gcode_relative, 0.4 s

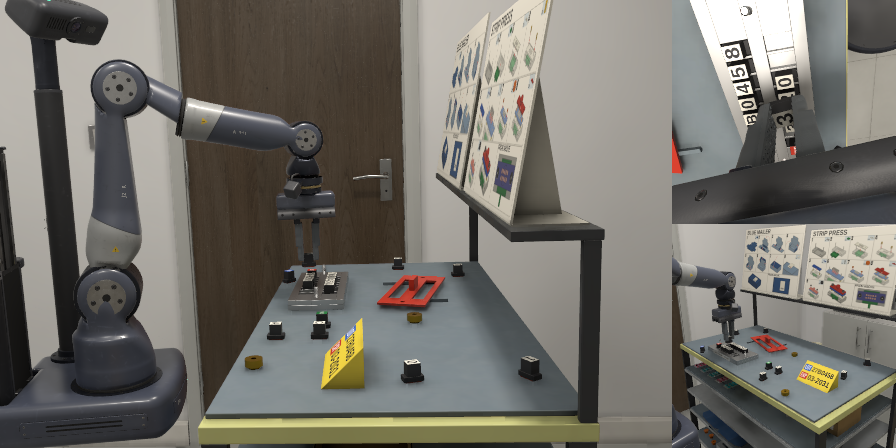R 432 48 96, 1 1 -100, -100 5 -1, 18. Base. Camera 351 -1225 342, 11 98 -15, 99 -11 -4

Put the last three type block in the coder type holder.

G91 G1 X-6.6 Y-25.6 Z-18.9 A0.2 B0.5 C-5.7 S9.6
